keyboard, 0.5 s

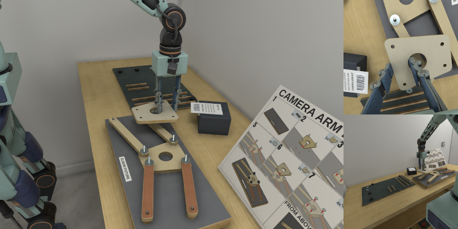R 5 419 715, -1 100 0, -94 -1 -35, 39. Base. Camera 541, 3 53 85, 100 -5 0

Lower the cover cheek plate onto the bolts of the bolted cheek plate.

> d28 f2 s104 x8
